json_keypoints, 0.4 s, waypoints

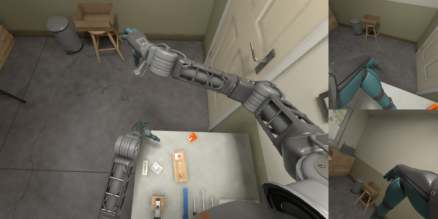R 661 -129 363, 53 17 -83, 84 -1 54, 96, tips 15 -12 123, 21 106 124, 4 106 125, -13 107 122. L 387 -61 117, -25 -53 -81, -95 -4 31, 72, tips 15 12 123, 15 -106 124, 6 -44 74, -10 -40 66. Base. Camera 209 -28 844, 31 -18 -93, -50 -87 0
{"right": {"points": [597.5, -149.5, 462.7, 612.1, -129.0, 331.8, 710.0, -130.0, 394.0], "thumb": [14.9, -12.0, 123.1], "index": [21.1, 105.6, 124.2], "middle": [4.0, 106.3, 125.3], "ring": [-12.5, 106.7, 121.6]}, "left": {"points": [416.5, 2.1, 214.5, 343.3, -63.2, 131.5, 430.4, -59.7, 102.7], "thumb": [15.1, 12.3, 123.0], "index": [15.3, -105.6, 123.7], "middle": [6.4, -43.5, 74.2], "ring": [-9.8, -40.3, 66.3]}, "base": [0.0, 0.0, 0.000]}

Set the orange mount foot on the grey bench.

{"right": {"points": [597.4, -149.5, 462.4, 612.0, -128.9, 331.5, 709.9, -129.9, 393.7]}, "left": {"points": [330.9, -147.6, 212.5, 262.6, -199.1, 116.7, 351.0, -193.0, 94.1], "thumb": [15.0, 12.0, 123.1], "index": [15.4, -105.7, 124.1], "middle": [6.4, -43.4, 74.7], "ring": [-9.8, -39.8, 66.5]}}
